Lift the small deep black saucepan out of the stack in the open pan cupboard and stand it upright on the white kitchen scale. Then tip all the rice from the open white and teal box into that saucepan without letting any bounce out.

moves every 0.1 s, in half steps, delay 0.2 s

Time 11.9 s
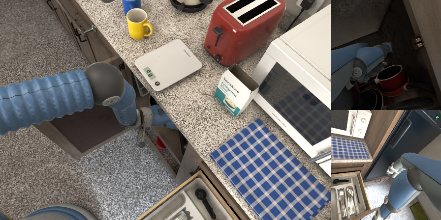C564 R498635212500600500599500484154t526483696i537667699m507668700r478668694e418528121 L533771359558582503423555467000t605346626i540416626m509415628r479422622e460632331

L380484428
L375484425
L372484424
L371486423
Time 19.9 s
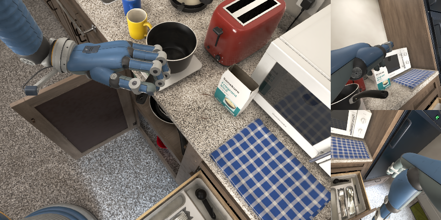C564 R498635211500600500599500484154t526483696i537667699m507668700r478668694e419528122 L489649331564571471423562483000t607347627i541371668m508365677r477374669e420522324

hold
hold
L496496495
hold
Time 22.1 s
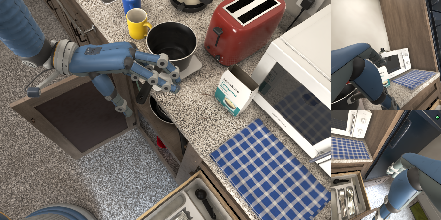C564 R497635212500600500599500484154t526483696i537667699m507668700r478668694e419528122 L493649329565570471424562478147t526511698i541342701m511334700r482435606e421523324

L594498458478458491500
L591498468477456490500i500496498m500503500
L586498477477456490500
L579500488476456488500i500502500
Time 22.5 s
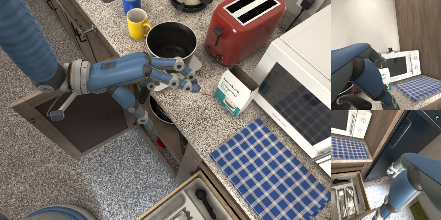C564 R498635212500600500599500484154t526483696i537667699m507668700r478668694e419528122 L506649324573565478433562459150t526513698i542336700m511337699r482435606e423524324

L574500494476456488500
L567502499474456489500
L562506503474456489500
L555508506474456489500
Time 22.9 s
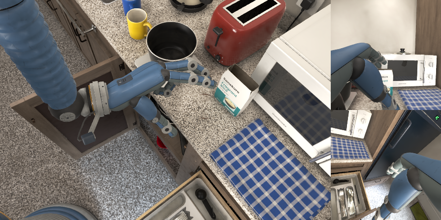C564 R497635212500600500599500484154t526483696i537667699m507668700r478668694e418528122 L520649323581558488449558437149t526513698i542338700m511337699r482435606e429529325

L548508511477456490500
L544510514477458490500
L541512517477458490500
L538514516477458490500
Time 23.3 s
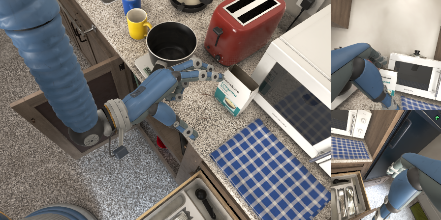C564 R497635211500600500599500484154t526483696i537667699m507668700r478668694e418528122 L529650326585553501470550419149t526513698i542338700m511337699r482435606e436536326

L536514518476458488500
L532518516476458491500
L528518514476458491500
L523522510476458491500
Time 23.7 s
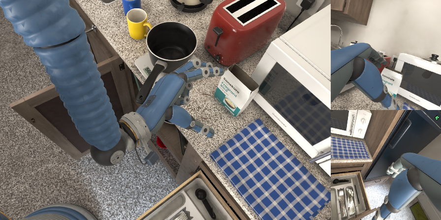C564 R497635212500600500599500484154t526483696i537667699m507668700r478668694e418528122 L536653329586549515494540409149t526513698i542338700m511337699r482435606e442543326

L520522507476458491500
L518526507476456488500
L516528505476458488500
L514530505477458490500
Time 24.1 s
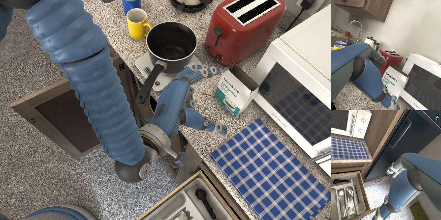C564 R497635212500600500599500484154t526483696i537667699m507668700r478668694e418528122 L540657332583548529518527405149t526513698i542338700m511338699r482435606e448550325

L512530503476458491500
L511528504476458491500
L514530505476460491500
L524540515478466491500
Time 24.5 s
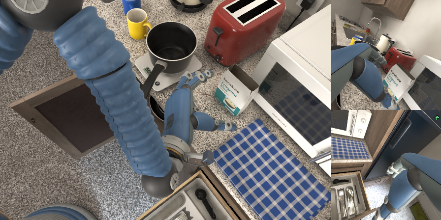C564 R498635212500600500599500484154t526483696i537667699m507668700r478668694e418528122 L542662334577547543542513410149t526513698i542338700m511337699r482435606e454558322

L534550522482474493500
L536552528
L532544526496494498500
L521526517
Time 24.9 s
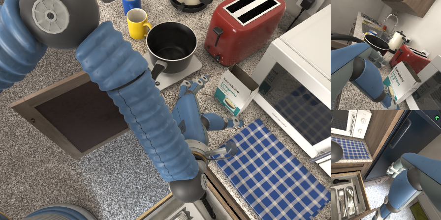C564 R497635212500600500599500484154t526483696i537667699m507668700r478668694e418528122 L547670338569550553561501420149t526513698i542338700m511338699r482435606e460568320

L509510508
L501500502
hold
hold
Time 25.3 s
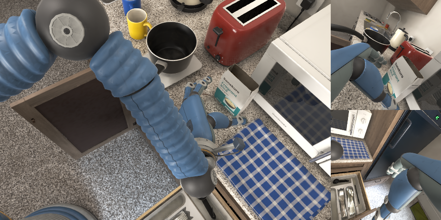C564 R498635212500600500599500484154t526483696i537667699m507668700r478668694e418528122 L550674340569550553561500421149t526513698i542338700m511338699r482435606e462571319

hold
hold
hold
L504498505
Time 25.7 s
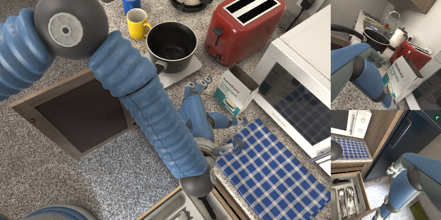C564 R497635212500600500599500484154t526483696i537667699m507668700r478668694e418528122 L550674340569550553561500420149t526513698i542338700m511338699r482435606e462571320

L513502513
L525508523
L533512530500498500500
L537512535
L538512536
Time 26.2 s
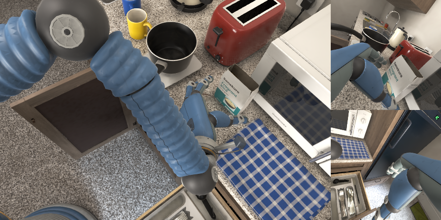C564 R497635211500600500599500484154t526483696i537667699m507668700r478668694e418528122 L552675342569550553561500420149t526513698i542338700m511338699r482435606e462572320

L534510532
L528508527
L516504518
hold
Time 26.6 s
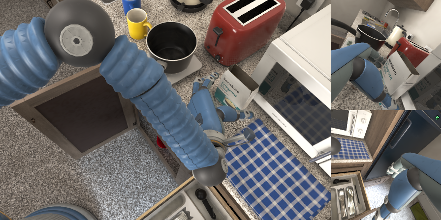C564 R498635212500600500599500484154t526483696i537667699m507668700r478668694e418528122 L559678348568550554562501421149t526513698i542338700m511338699r482435606e464577319

L501496502
Lt500495500i500504500m500504500
Lt500494500i500505500m500505500
Lt500495500i500505500m500505500
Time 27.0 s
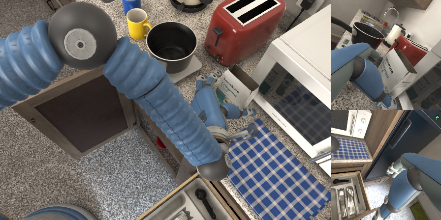C564 R497635212500600500599500484154t526483696i537667699m507668700r478668694e418528122 L561679350568550553561500421148t526513698i542338700m511338699r482435606e464578319

Lt500495500i500505500m500505500
Lt500495500i500505500m500505500
Lt500495500i500504500m500505500
Lt500495500i500504500m500505500
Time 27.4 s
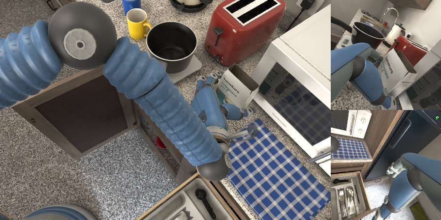C564 R497635212500600500599500484154t526483696i537667699m507668700r478668694e418528122 L561679350568550553561500421135t526506698i542346700m511344699r482435606e464578319

Lt500495500i500504500m500505500
Lt500495500i500504500m500505500
Lt500496500i500504500m500505500
Lt500501500i500504500m500505500
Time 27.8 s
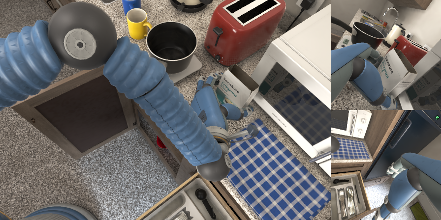C564 R497635212500600500599500484154t526483696i537667699m507668700r478668694e418528122 L561679350568550553561500421121t527498698i542351700m511350699r482435606e464578319

Li500504500m500505500
Li500505500m500505500
Li500505500m500505500
Li501500500m500499500
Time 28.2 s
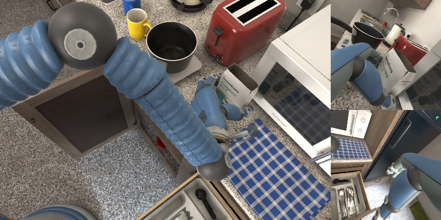C564 R497635212500600500599500484154t526483696i537667699m507668700r478668694e418528122 L561679350568550553561500421114t527498698i542357700m511357699r482435606e464578319

Lt500495500i500501500m500501500r500500499
Lt500490501i500502500m500503500r500500495
Lt500487501i499505500m500506500
Lt500489501r500500495
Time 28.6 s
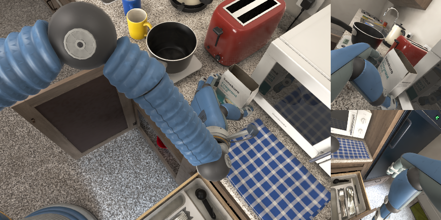C564 R497635212500600500599500484154t526483696i537667699m507668700r478668694e418528122 L561679350568550553561500421113t527498698i542359700m511359699r482435606e464578319

Lt500489500i500507500m500507499r500500495
hold
Lr500499496
Lr500499496
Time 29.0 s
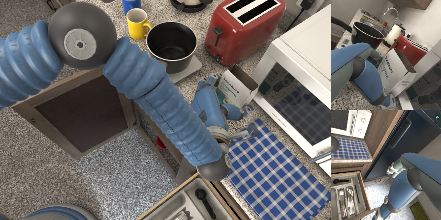C564 R497635212500600500599500484154t526483696i537667699m507668700r478668694e418528122 L561679350568550553561500421109t526495698i542360700m511360700r482435599e464578319

Lr500499496
Lr499499496
L496492498
L495478496r500498498
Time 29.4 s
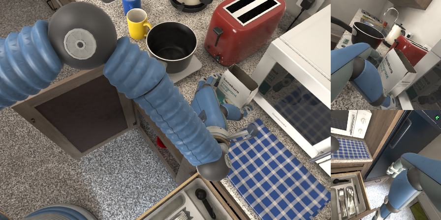C564 R497635212500600500599500484154t526483696i537667699m507668700r478668694e418528122 L561679350568550553561500421109t526495698i542360700m511360699r482434593e464578319

L495460496499498498500
L490442497495496496500
L483434498488492497500
L476438501478484494500
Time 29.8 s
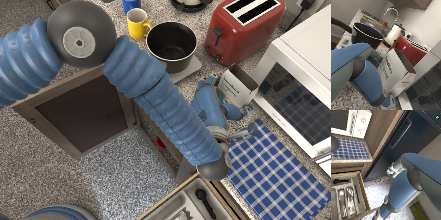C564 R498635212500600500599500484154t526483696i537667699m507668700r478668694e418528122 L561677350568550553561500421109t526495698i542360700m511360699r482432590e463577320

L471448505471478492500
L467458510464474489500t502488501m500506500
L464464509462472489500
L464464512460470488500
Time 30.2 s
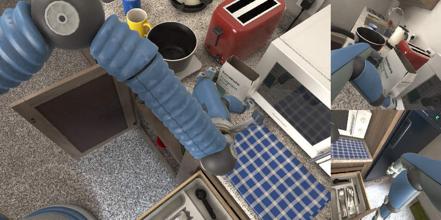C564 R497635211500600500599500484154t526483696i537667699m507668700r478668694e418528122 L558669350566553553566491426109t526495698i542360700m511360699r482432590e459570325

L463464511460470488500
L463464511459470489500
L463464511459472489500
L461464512457472487500
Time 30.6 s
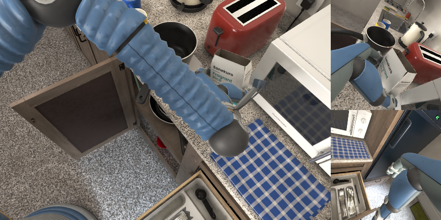C564 R497635212500600500599500484154t526483696i537667699m507668700r478668694e418528122 L552664352561561550576470443109t526495698i542360700m511360700r482432590e450566336

L461464512459472486500
L463464514460470488500
L464466512460470488500
L464466512462472489500
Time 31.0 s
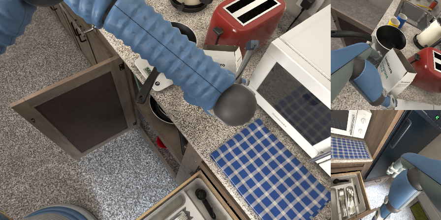C564 R497635212500600500599500484154t526483696i537667699m507668700r478668694e418528122 L547660353559567546581456461109t526495698i542360700m511360700r482432590e444565345

L464468509463474491500
L469472509468478491500
L476478505477484493500
L485484504486490495500
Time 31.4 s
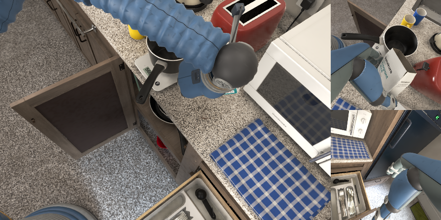C564 R497635212500600500599500484154t526483696i537667699m507668700r478668694e418528121 L541655355556573539582444487109t526495698i542360700m511360700r482432590e434567356

hold
hold
hold
hold
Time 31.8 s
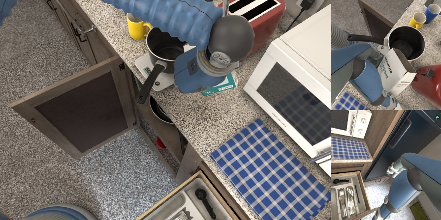C564 R497635212500600500599500484154t526483696i537667699m507668700r478668694e418528121 L539654356556575536581441497109t526495698i542360700m511360700r482432590e431568359

hold
hold
hold
hold
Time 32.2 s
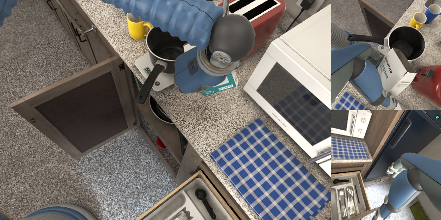C564 R498635212500600500599500484154t526483696i537667699m507668700r478668694e418528122 L539654356556575536581441497109t526495698i542360700m511360700r482432590e431567358

L494494499
hold
hold
L496494498
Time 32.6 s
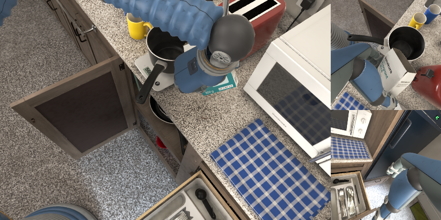C564 R497635212500600500599500484154t526483696i537667699m507668700r478668694e418528122 L539654356556575536581441496109t526495698i542360700m511360700r482432590e431567359

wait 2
L494492502495500496500
L491488504488500491500
L484480512479500486500
L477474520471500479500
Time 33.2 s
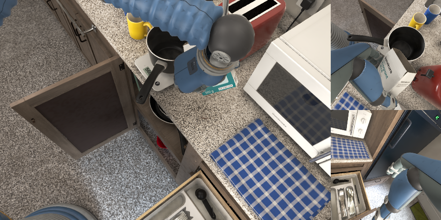C564 R498635211500600500599500484154t526483696i537667699m507668700r478668694e418528122 L539654356556575535581441497109t526495698i542360700m511360700r482432590e430568360

L474468525463500475500
L473466528458500472500
L473466528457500470500
L475468529457500470500
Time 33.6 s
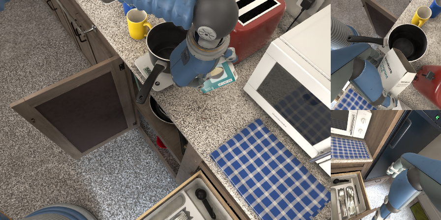C564 R497635212500600500599500484154t526483696i537667699m507668700r478668694e418528121 L536650359564573524574433507109t527495698i542360700m511360700r482432590e417575372

L473468528457500470500
L475468529457500470500
L473470531457500470500
L473472533459500469500
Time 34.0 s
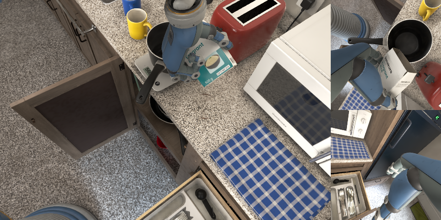C564 R497635212500600500599500484154t526483696i537667699m507668700r478668694e418528121 L534646362574566510564426521109t527495698i542360700m511360700r482432590e405586380

L473476531460500470500
L475480529464500472500
L478484524470500477500
L480486520475500481500
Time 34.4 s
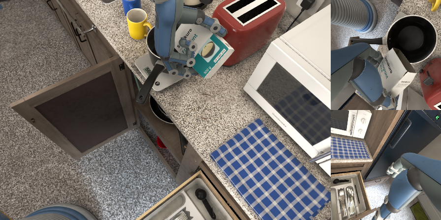C564 R497635212500600500599500484154t526483696i537667699m507668700r478668694e418528121 L531642367584554496551424539109t527495698i542360700m511360700r482432590e391603387

L482488519478500484500
L482490516478500484500
L483490518479500486500
L482492516479500486500
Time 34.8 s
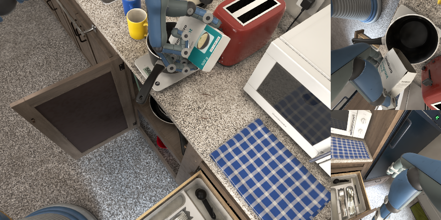C564 R497635212500600500599500484154t526483696i537667699m507668700r478668694e418528121 L528639370589543488543425551109t527495698i542360700m511360700r482432590e384616389

L483492518481500485500
L483492518481500485500e474530499
L483494518481500485500e474526499
L482494519479500486500e474522499
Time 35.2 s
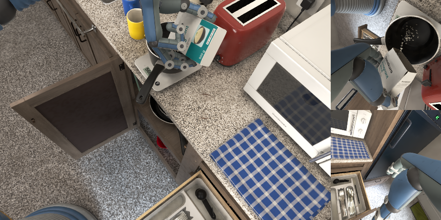C564 R497635212500600500599500484154t526483696i537667699m507668700r478668694e418528121 L526638373592535483537429559109t527495698i542360700m511360700r482432590e379624388

L482496519479500486500e478528497
L480496520479500486500e479530496
L482496519479500486500
L480498520479500486500
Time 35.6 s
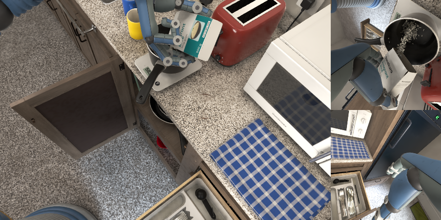C564 R497635212500600500599500484154t526483696i537667699m507668700r478668694e418528121 L524638376595525480532433567109t527495698i542360700m511360700r482432590e374629388

L482498519479500483500
L482498519478500484500
L480498520477500483500e484532492
L479498521474500482500e480526493
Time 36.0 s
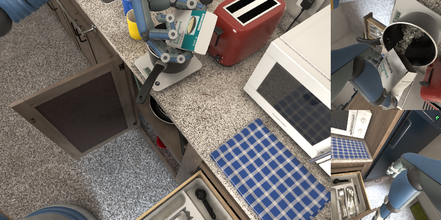C564 R497635212500600500599500484154t526483696i537667699m507668700r478668694e418528121 L522637379596515478527439574109t527495698i542360700m511360700r482432590e371636387

L479498521477500483500e482522493
L482498519481500485500
L488498511487500490500
hold
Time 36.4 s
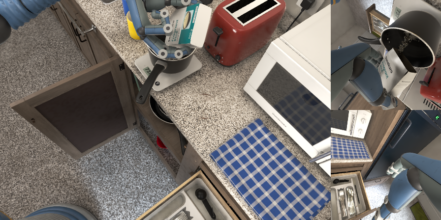C564 R497635212500600500599500484154t526483696i537667699m507668700r478668694e418528121 L519637384597502476521448583109t527495698i542360700m511360700r482432590e366643385

hold
hold
L495494496
hold
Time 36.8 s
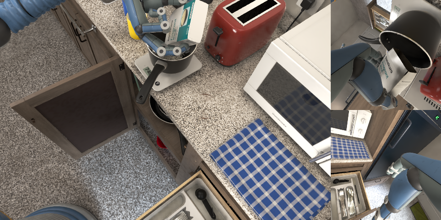C564 R497635212500600500599500484154t526483696i537667699m507668700r478668694e418528121 L518637385597497476519451585109t527495698i542360700m511360700r482432590e366644385

hold
hold
hold
hold
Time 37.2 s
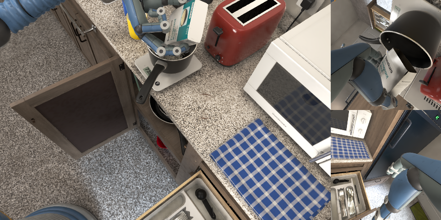C564 R497635212500600500599500484154t526483696i537667699m507668700r478668694e419528121 L518636385597497477519451585109t527495698i542360700m511360700r482432590e366644385

hold
hold
hold
L501494492505500504500
L506494485510500507500t499489500
